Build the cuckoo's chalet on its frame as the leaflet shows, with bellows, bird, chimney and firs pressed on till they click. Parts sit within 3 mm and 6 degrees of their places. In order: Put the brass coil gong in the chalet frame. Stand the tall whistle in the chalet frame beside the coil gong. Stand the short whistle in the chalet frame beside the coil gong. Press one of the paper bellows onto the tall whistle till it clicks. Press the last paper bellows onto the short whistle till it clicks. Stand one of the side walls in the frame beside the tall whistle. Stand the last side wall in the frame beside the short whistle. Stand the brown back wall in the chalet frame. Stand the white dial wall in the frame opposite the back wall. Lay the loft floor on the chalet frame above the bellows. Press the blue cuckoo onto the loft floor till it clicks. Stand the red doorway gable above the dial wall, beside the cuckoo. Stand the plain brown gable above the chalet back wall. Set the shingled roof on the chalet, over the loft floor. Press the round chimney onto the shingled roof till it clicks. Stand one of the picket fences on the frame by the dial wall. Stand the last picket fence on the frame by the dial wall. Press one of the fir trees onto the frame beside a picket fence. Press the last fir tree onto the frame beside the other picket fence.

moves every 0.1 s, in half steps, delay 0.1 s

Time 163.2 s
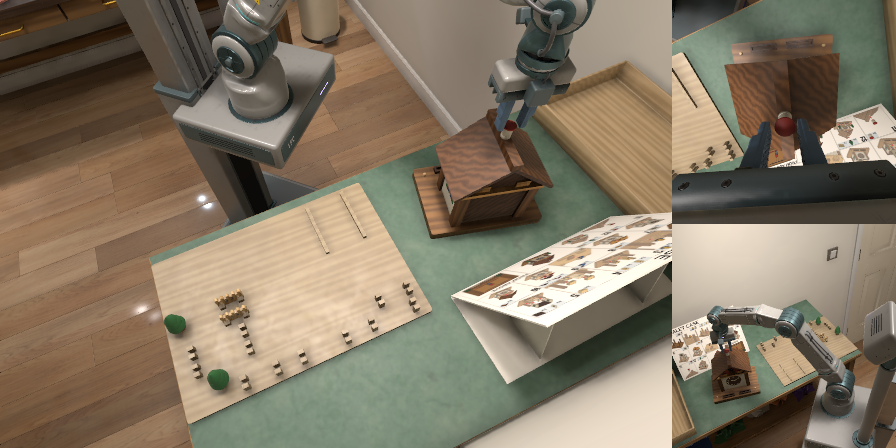C560 R571640382499600500599501513029e495566425

R398504448494496500500
R385526444494494500500
R381542443492494498500
R381546443492494498500
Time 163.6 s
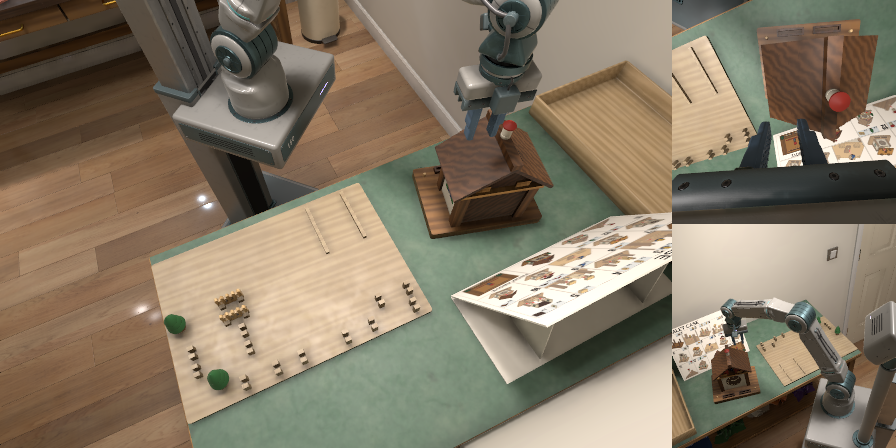C560 R553640374500600496599501516029e484559426

R382546441490494499500
R382546441490492499500
R384546442488492499500
R382544441488492499540
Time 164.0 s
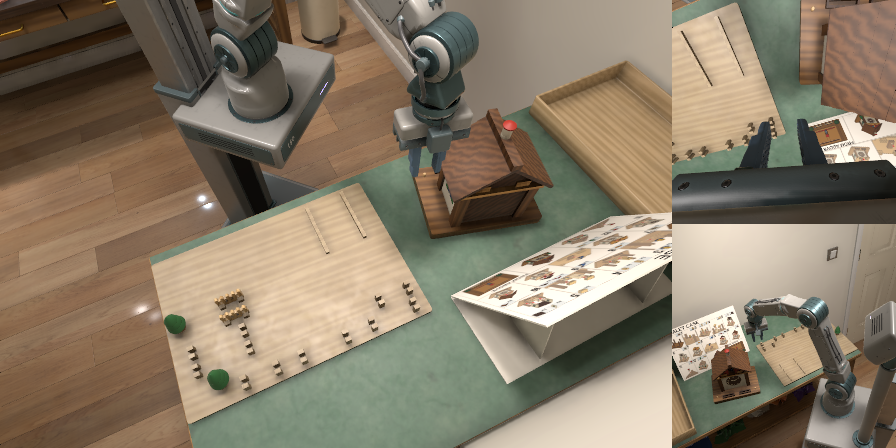C560 R529649362502600490598500520029e473555426

R384544442488492499540
R382544441488492497526
R383546443488492497500
R381546443488492497500
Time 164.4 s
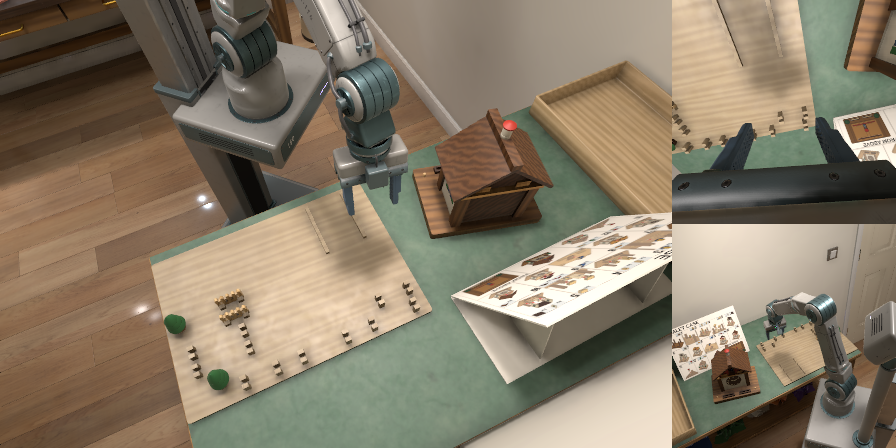C560 R506658351504598483597500526072e466553425

R384546442488490497500
R382544441488490497500
R382546441488492497500
R383546443490494497500
